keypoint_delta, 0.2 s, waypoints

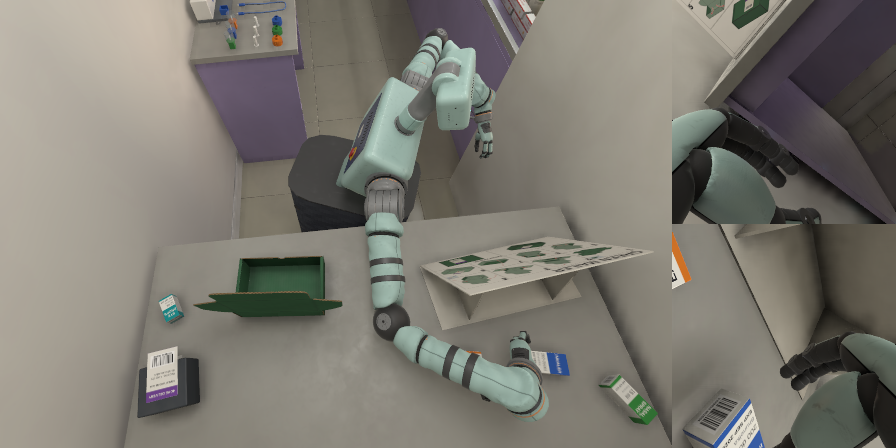R 433 831 26, 61 77 -18, 13 12 98, 74, tips 13 -4 105, 18 83 105, 3 83 106. L 525 977 769, 6 96 -26, -23 26 94, 28, tips 13 -19 104, 18 -59 105, 3 -60 105. Base. Camera 1713, -3 90 43, 100 4 0

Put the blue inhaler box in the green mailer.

R529526501499500500500499500t500501500i500500501m500500500 L499501500501501504502499496t500500500i500501501m500500500 B500500500
